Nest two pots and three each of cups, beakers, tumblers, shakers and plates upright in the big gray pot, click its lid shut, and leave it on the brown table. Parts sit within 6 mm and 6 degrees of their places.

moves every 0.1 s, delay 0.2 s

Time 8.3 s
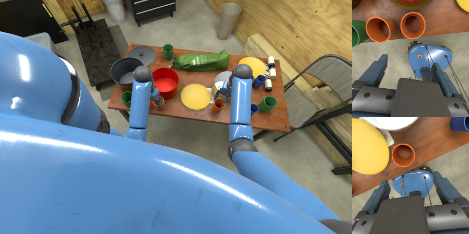C567 R565679353500600500591500458094e557632274 L464680350500600500591500458094e455647274 E525567

hold
E489495
E465482
E435466
E414456
E415456
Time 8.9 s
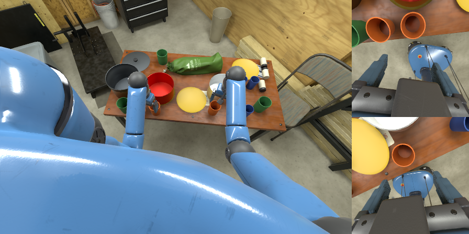C564 R555680357500600500594500466094e554633278 L455680346500600500594500466094e452647270 E521565

E438468
hold
hold
hold
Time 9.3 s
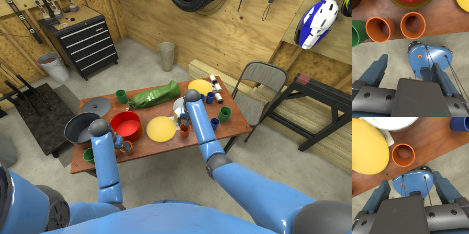C554 R511683365500600500600500499094e536636290 L420683321500600500600500499094e443650249 E501554

hold
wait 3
B501501504
B505502512
B509504523
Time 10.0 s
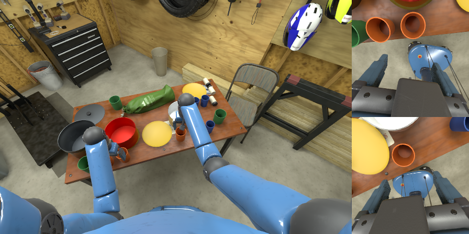C554 R508683365500600500600500501094e535636291 L418684320500600500600500501094e442650248 E500554

B513507533
B516509543
B520511552
B523512560
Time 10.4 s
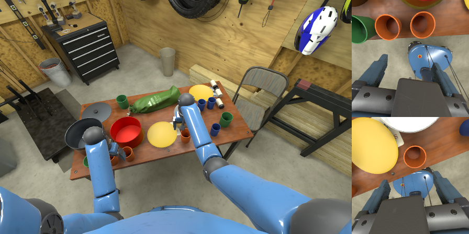C554 R508683366500600500600500501094e532636293 L418683320500600500600500501094e441650248 E500554

B525514567
B526515572
B527516575
B528516578
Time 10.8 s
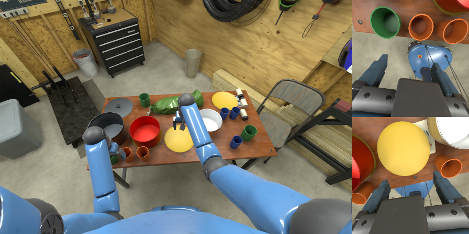C554 R508683365500600500600500501094e535636291 L418683320500600500600500501094e442650247 E500554

B529516579
B529516577
B527516573
B525515569
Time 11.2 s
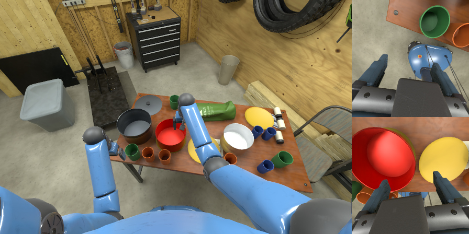C554 R508683365500600500600500501094e535636291 L418684319500600500600500501094e442650247 E500554

B523513564
B521511557
B518509548
B515508539
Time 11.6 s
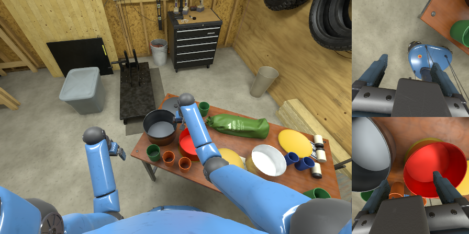C554 R509683365500600500600500501094e535636290 L419684319500600500600500501094e443650247 E500554

B511506529
B507503518
hold
hold
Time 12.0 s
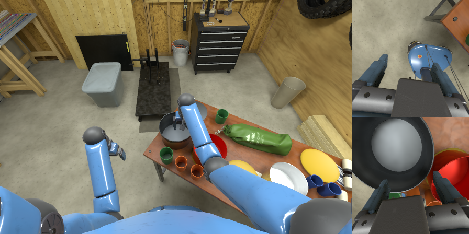C554 R509683365500600500600500501094e535636290 L419684319500600500600500501094e443650247 E500554

hold
hold
hold
hold
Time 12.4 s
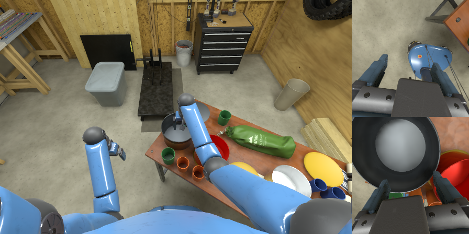C554 R508683365500600500600500501094e535636291 L418683320500600500600500501094e442650248 E500554

hold
hold
hold
R506500496500501500460 L507499501502501501460
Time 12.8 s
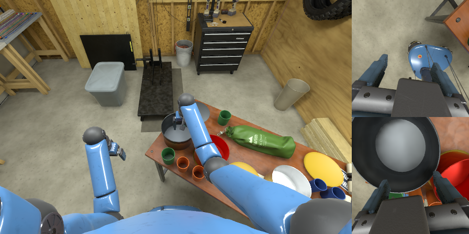C554 R509683365500600500600500501094e535636290 L419684319500600500600500501094e443650247 E500554

R513502493500502500460 L516500504503501501460
R524504488500503500460 L530501507502502500460
R535505482500505500500 L543501510501503500500
R546507476500507500500 L555501512500504499460
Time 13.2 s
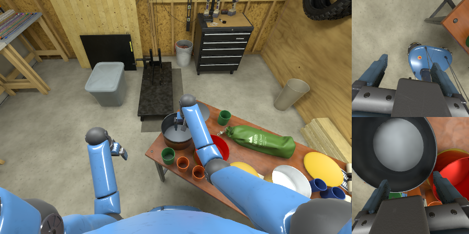C554 R511684364500600500600500499094e537637289 L422684320499600503600501500094e443650246 E500554

R553508473500507500460 L563501514499505499460
R556509471500508500460 L566502514498505499460
R556509471499508499460 L566502514499505499460
R555508472499508499460 L565502514499505499500
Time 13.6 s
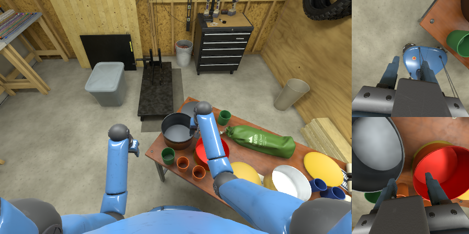C554 R530686354500600500600501490055e545644277 L444684326499600502600501494039e444650248 E500554

R554508473500508499500 L565502515499505499500
R548508475500507500500 L565501515499505499500
R540506479500506500500 L566501515500505499500
R528504486500504499500 L566502515500505499500
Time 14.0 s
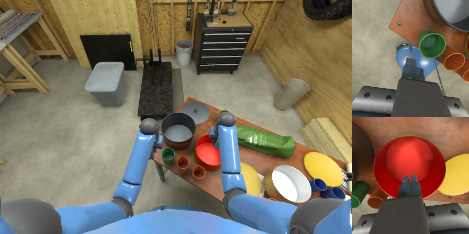C554 R557691341500600500597500477000e553649261 L476686333499600500599501486000e452648262 E500554

R517503492499502499500 L566502515500505499500
R508501496 L566502515500505499500
L564504515500505499500
L558506514500504499500
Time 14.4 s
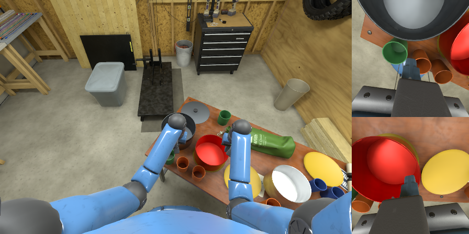C554 R567692335499600500596501472000e554649258 L501687339499600500598501479000e461644272 E500554

L549508511500504499500
L533509507
L518509504
L507506503
